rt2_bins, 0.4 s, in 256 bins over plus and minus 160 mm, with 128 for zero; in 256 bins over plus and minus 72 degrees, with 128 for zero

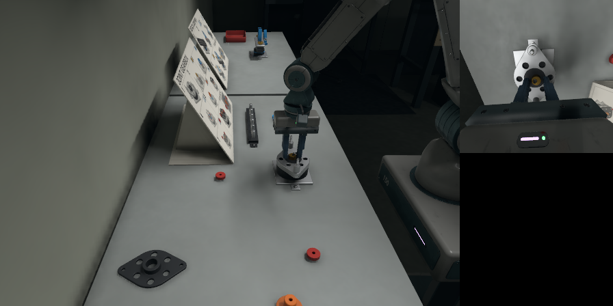R 423 -113 65, 1 0 -100, 100 5 1, 28. Camera 572 650 563, 2 -84 -55, -100 -2 -1

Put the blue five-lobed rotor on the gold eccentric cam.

0 128 113 166 128 128 121 189
